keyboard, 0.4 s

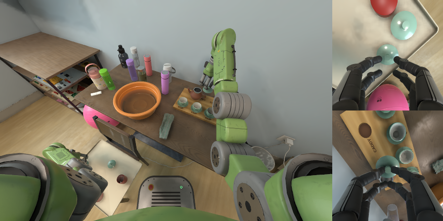R 250 458 533, 0 100 0, -79 0 -62, 10, tips 18 -12 146, 18 14 147, -18 6 144, -18 -6 144. L -624 887 187, 0 100 0, -97 0 -22, 25, tips 18 21 147, 18 -20 146, -18 -20 146, -18 21 147. Base. Head 0 53. Camera 1383, 0 80 60, 100 0 0

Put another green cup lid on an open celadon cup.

R> x10 L> f11 w1
